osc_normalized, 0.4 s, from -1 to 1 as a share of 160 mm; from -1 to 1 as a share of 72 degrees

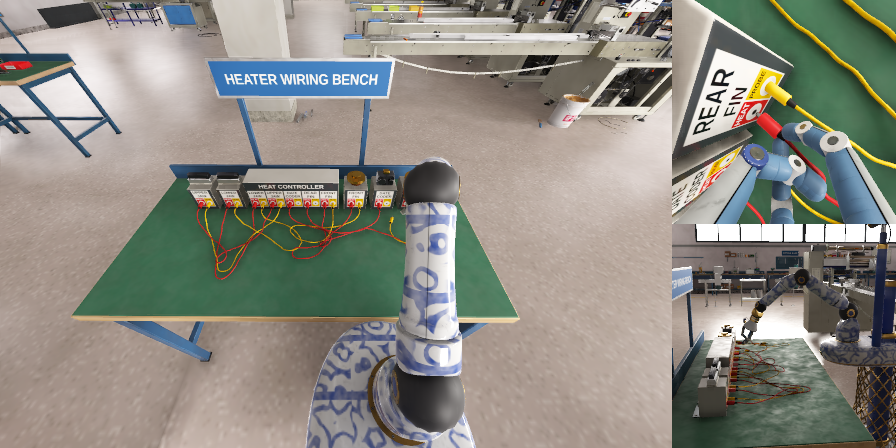R 679 -155 44, 45 -1 -90, -90 -2 -45, 14, tips 0 28 100, 9 1 145, -9 1 145. Base. Head 0 49. Camera 18 151 712, 66 0 -75, 0 -100 0

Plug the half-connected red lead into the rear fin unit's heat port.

[-0.038, 0.001, -0.001, 0.000, 0.000, 0.000, 1.00, 0.000, 0.000, 0.000, 0.000, 0.000, 0.000, 0.000, 0.000, 0.000, 0.000, 0.000, 0.000, 0.000, 0.000]
